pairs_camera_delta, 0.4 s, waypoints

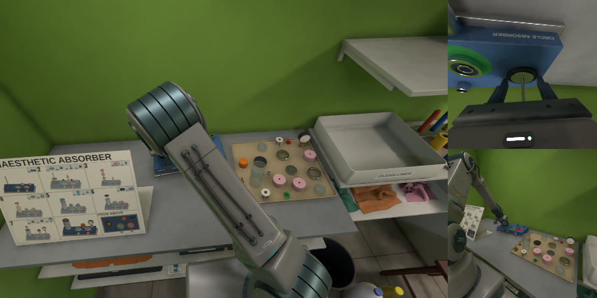R -255 3 887, -24 14 96, -92 29 -27, 61. Base. Camera 723, 0 -68 -73

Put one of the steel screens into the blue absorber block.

position x=+19 y=-1 z=-18 rotation rx=-0.5 ry=+0.4 rz=+0.0 | base forward=+0 left=+0 turn_left=+0.0
